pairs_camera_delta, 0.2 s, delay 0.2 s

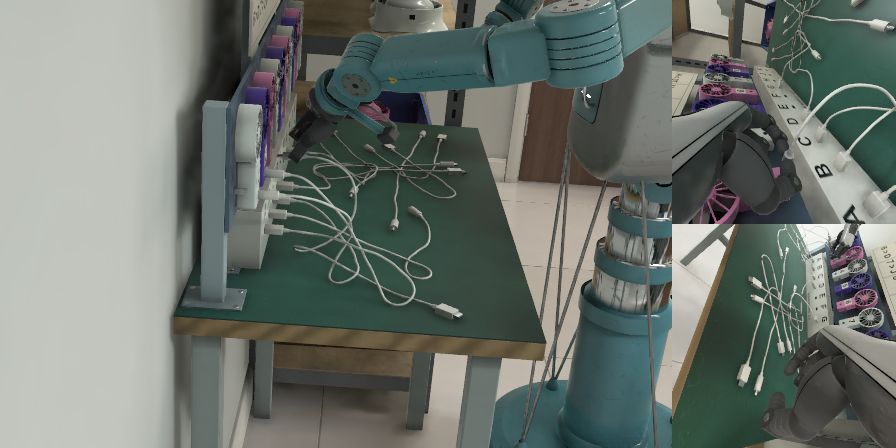R 254 -272 1984, -38 74 56, -57 29 -77, 15, tips 18 26 106, 17 68 108, 7 43 74. L -69 -98 1428, -63 71 32, -4 39 -92, 0, tips 18 -36 106, 22 -57 108, 7 -45 62. Base. Camera 605, 6 -92 -39

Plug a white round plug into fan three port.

R: grip=+1 thumb thumb_x=+0 thumb_y=+0 thumb_z=+0 index index_x=+0 index_y=+0 index_z=+0 middle middle_x=+0 middle_y=+0 middle_z=+0 | L: position x=-3 y=-1 z=+0 rotation rx=-0.2 ry=-4.4 rz=+1.4 grip=-1 thumb thumb_x=+1 thumb_y=-10 thumb_z=-5 index index_x=-1 index_y=+10 index_z=-6 middle middle_x=+0 middle_y=+0 middle_z=+0
